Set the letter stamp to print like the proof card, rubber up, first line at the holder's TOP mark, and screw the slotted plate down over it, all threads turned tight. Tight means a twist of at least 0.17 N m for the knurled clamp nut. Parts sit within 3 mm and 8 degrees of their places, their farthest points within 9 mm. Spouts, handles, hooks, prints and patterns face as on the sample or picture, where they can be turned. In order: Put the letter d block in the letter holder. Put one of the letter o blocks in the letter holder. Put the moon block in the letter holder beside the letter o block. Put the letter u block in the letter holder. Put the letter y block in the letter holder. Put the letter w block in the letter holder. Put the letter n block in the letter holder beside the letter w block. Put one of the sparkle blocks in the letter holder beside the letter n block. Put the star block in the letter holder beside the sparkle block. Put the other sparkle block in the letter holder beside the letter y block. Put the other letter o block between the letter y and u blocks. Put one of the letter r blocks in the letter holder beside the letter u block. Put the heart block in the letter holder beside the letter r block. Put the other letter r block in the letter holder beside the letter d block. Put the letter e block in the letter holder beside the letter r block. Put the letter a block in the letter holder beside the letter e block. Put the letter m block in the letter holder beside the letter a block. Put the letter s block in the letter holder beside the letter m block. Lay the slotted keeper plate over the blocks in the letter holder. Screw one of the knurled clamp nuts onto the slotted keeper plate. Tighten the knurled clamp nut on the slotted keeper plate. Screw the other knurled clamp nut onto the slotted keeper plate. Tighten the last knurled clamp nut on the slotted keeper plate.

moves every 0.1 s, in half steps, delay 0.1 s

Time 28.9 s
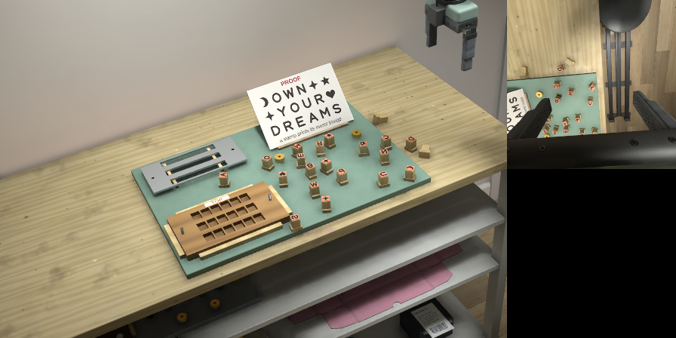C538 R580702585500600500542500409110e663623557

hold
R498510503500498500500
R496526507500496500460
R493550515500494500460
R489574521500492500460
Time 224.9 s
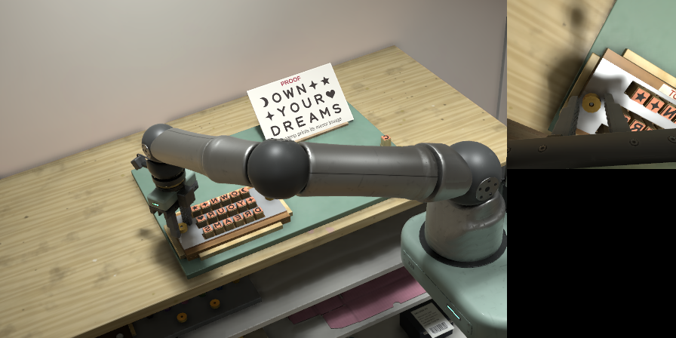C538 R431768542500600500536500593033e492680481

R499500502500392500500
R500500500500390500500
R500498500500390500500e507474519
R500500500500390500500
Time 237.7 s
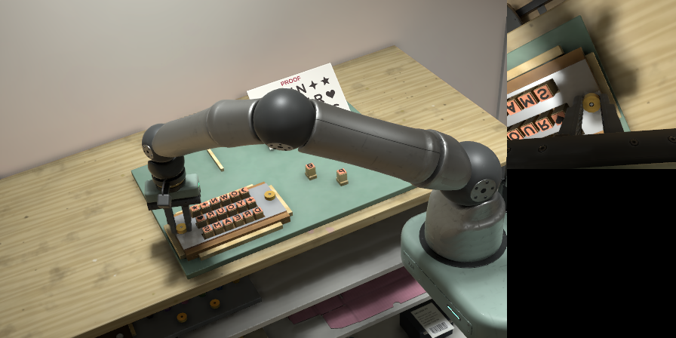C538 R431768542500600500401500512022e494670491

R502502501500610500500e491528470
R502502501500610500500
R502502501501608498500
R502502501501608498500
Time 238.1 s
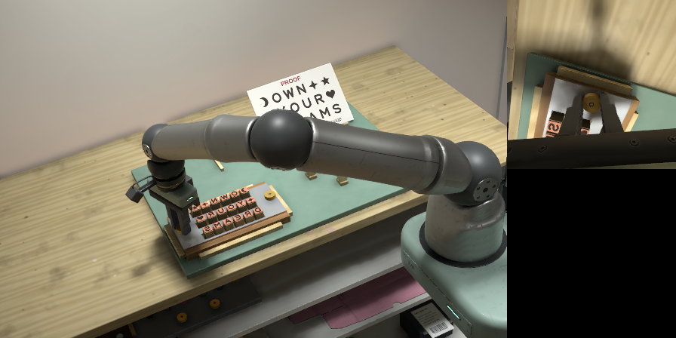C538 R431768542499600500443500582022e493676485

R502502501501610498500e492532476
R502502501500610500500
R502502501500610500500
R502502501501604498500
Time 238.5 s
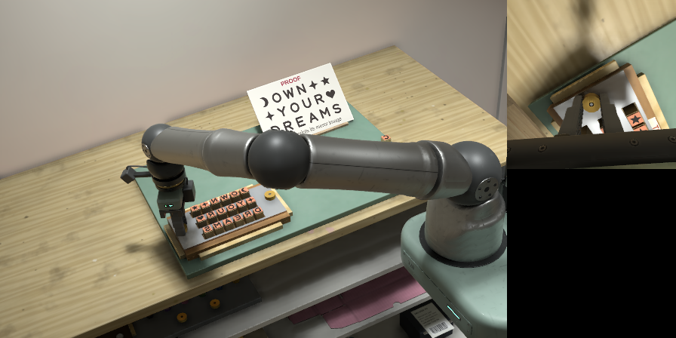C538 R431768542499600500522500598022e491681481

R500502500501566498500e496520488
hold
R500502500500506500500
hold
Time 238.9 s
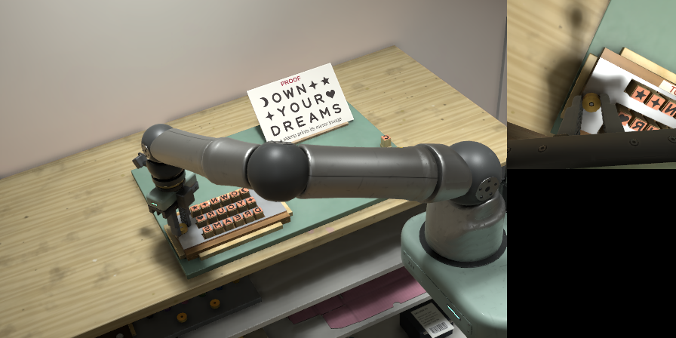C538 R431768542500600500557500582023e491684479

R501502498500502500513
hold
hold
hold
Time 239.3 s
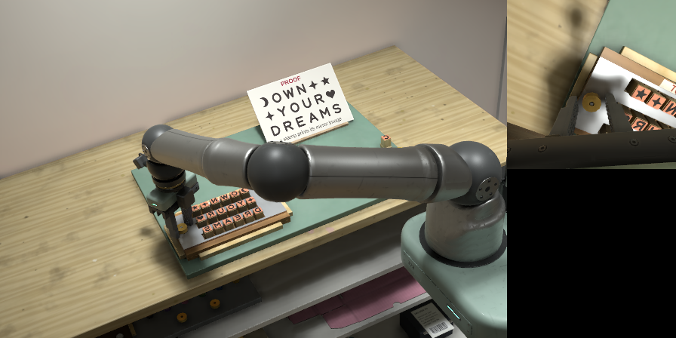C538 R431768542500600500557500582036e491684479

R499496502
R500482500
R503464499500498500500
R511438498500484500500
R521420497500464500534e528450494
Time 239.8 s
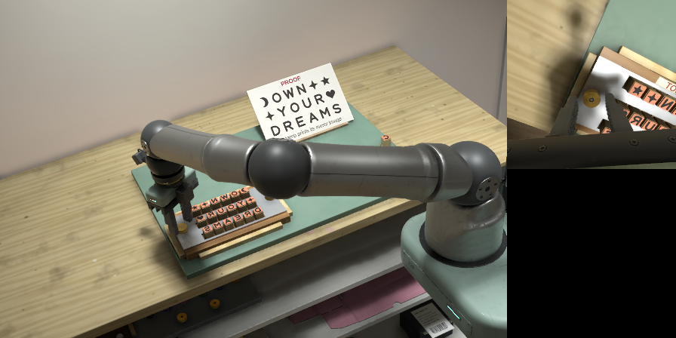C538 R432763542500600500556500583036e493679479

R536416492500444500500e538438489
R549424487500428500500e550426489
R554440487500420500500e552426493
R551460488499420497500e549438498
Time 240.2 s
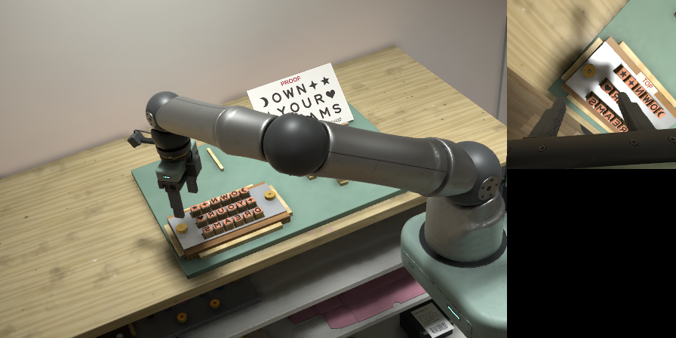C538 R440745540499600500513500599070e503663477

R540478490499436497500e538454501
R528490494500454500500
R514498497500476500500
hold
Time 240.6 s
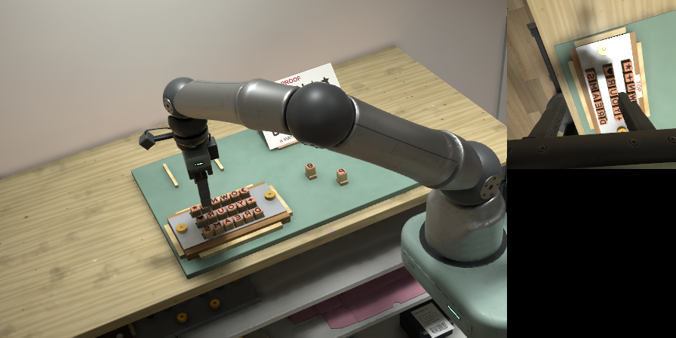C538 R448741538499600500469500595070e510656477

hold
hold
R500500500500500500500
hold
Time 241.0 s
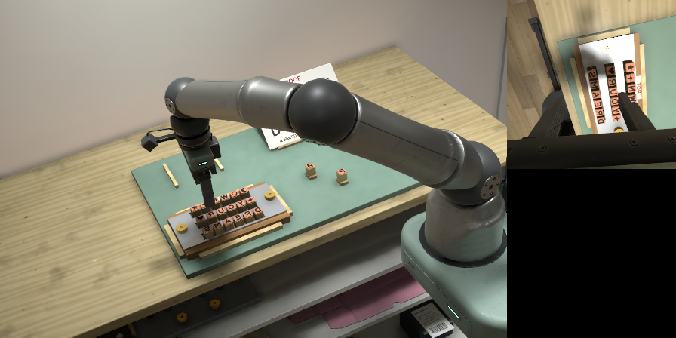C538 R448741538500600500469500595070e510656477

hold
hold
hold
hold
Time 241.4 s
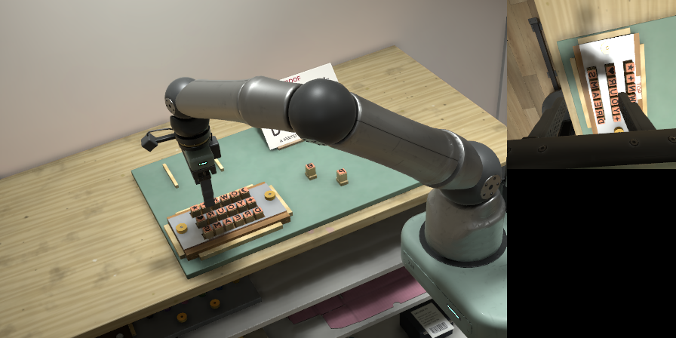C538 R448741538500600500469500595070e510656477

done
